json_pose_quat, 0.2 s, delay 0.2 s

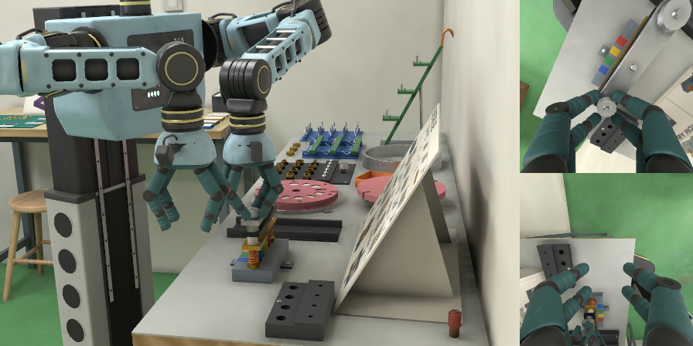R 404 -300 991, 0 0 -100, -94 -35 0, 45, tips 19 -31 131, 19 30 131, -19 30 131, -19 -30 131. L 390 -119 951, 0 0 -100, 61 79 0, 13, tips 18 14 131, 19 -15 131, -19 -15 131, -19 14 131. Base. Camera 1009 -1029 1302, -53 81 -25, 84 54 -4
{"right": {"position": [0.404, -0.300, 0.991], "rotation": [0.001, -0.821, 0.572, -0.001], "gripper": 0.045, "thumb": [0.019, -0.031, 0.131], "index": [0.019, 0.030, 0.131], "middle": [-0.019, 0.030, 0.131], "ring": [-0.019, -0.030, 0.131]}, "left": {"position": [0.390, -0.119, 0.951], "rotation": [0.001, -0.322, -0.947, -0.001], "gripper": 0.013, "thumb": [0.018, 0.014, 0.131], "index": [0.019, -0.015, 0.131], "middle": [-0.019, -0.015, 0.131], "ring": [-0.019, 0.014, 0.131]}, "base": [0.000, 0.000, 0.000]}

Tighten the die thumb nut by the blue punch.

{"right": {"index": [0.019, 0.031, 0.131], "middle": [-0.019, 0.031, 0.131]}, "left": {"position": [0.390, -0.118, 0.951], "rotation": [0.001, -0.049, -0.999, -0.002], "thumb": [0.018, 0.015, 0.131], "index": [0.019, -0.015, 0.132], "ring": [-0.019, 0.015, 0.132]}}
